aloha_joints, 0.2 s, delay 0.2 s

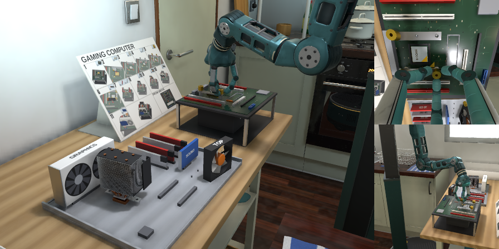R joints 45 2 106 -18 -68 -164, 314 -304 142, -6 -10 -99, -46 89 -6, 23, tips 0 -20 152, 17 10 153, -17 10 152. Torso joints 824. Base. Camera 431 759 488, 0 -91 -41, -100 0 0
[0.787, 0.035, 1.853, -0.312, -1.182, -2.859, 0.15, 0.000, -0.020, 0.152, 0.017, 0.010, 0.153, -0.017, 0.010, 0.152, 0.824, 0.000, 0.000, 0.000]

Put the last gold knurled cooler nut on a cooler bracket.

[0.787, 0.045, 1.906, -0.305, -1.242, -2.880, 0.16, 0.000, -0.020, 0.152, 0.018, 0.010, 0.152, -0.017, 0.010, 0.152, 0.824, 0.000, 0.000, 0.000]
